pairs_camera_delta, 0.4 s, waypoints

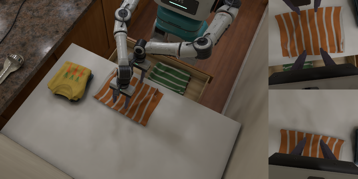R -77 78 1364, -11 62 78, -87 -43 22, 62. L 11 -66 1435, -9 58 81, -87 -43 22, 62. Base. Camera 2121, 0 -44 -90

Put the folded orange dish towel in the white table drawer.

R: position x=-2 y=+21 z=+38 rotation rx=+0.1 ry=+0.5 rz=+0.9 | L: position x=+2 y=+21 z=+38 rotation rx=+0.7 ry=+0.0 rz=+0.5 grip=+1 | base forward=+0 left=+0 turn_left=+0.0
